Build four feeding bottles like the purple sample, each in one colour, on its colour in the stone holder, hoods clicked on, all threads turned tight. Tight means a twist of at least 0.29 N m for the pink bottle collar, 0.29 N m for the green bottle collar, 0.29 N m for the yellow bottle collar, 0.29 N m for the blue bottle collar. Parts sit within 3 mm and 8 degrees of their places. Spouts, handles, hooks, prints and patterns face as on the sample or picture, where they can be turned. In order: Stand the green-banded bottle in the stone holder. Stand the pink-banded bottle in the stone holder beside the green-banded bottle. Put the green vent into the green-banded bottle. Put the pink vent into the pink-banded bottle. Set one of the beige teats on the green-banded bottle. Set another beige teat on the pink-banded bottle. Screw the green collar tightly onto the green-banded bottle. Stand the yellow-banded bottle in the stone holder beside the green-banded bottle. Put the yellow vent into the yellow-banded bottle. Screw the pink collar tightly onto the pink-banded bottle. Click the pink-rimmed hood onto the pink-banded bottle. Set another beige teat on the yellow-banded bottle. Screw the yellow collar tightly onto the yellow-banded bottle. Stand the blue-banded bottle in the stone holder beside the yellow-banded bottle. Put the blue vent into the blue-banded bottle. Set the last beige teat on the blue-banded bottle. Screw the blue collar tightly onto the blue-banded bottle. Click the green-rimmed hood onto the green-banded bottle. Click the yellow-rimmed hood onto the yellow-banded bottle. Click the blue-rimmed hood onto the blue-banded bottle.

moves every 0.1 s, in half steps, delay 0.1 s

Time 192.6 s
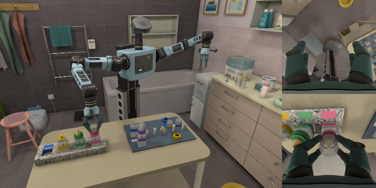C526 R431656459504598483597500524029t519478630i519522631m481522631r481478630e395583535 L627601598500600500469500405112t519566631i519434631m481434631r481566631e607574667

R502508499527500508500
R500512506t499511497i501482493m501481493r501518494
R499514507
R498520505
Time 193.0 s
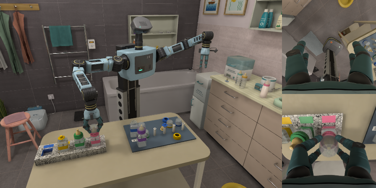C526 R431657459500600499597500524029t519477630i519522630m481522631r481477630e399587527 L627602598500600500469500405112t519566631i519434631m481434631r481566631e607574667

R499530503
R499538503i501483494m501482494r501518494
R499538503
hold
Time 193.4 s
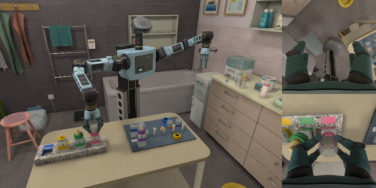C526 R431658459500600499597501524029t519477630i519521630m481521630r481477630e400587527 L627602599500600500469500405112t519566631i519434631m481434631r481566631e607573667

R498536501
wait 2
R497518499
R497502499
R497494499
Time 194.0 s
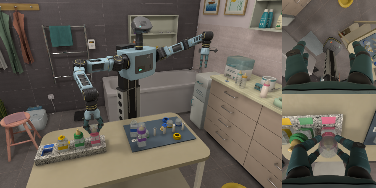C526 R431658460499600499597501524029t519476630i519521629m481521630r481476630e400587527 L627602599500600500469500405112t519566631i519434631m481434631r481566631e607573667

R498488501
hold
R497490503
Ri500482494m500481493
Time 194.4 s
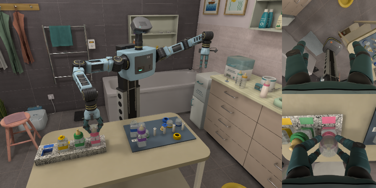C526 R431657459499600500597501524029t519477630i519522630m481522630r481477630e400587527 L627601598500600500469500405112t519566631i519434631m481434631r481566631e607574667

hold
hold
hold
hold
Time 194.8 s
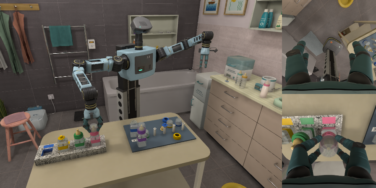C526 R431656459500600500597500524029t519477630i519522630m481522630r481477630e399586528 L627601598500600500469500405112t519566631i519434631m481434631r481566631e607574667

R501498502
R501500502
R501506502
R499508503
R499508503
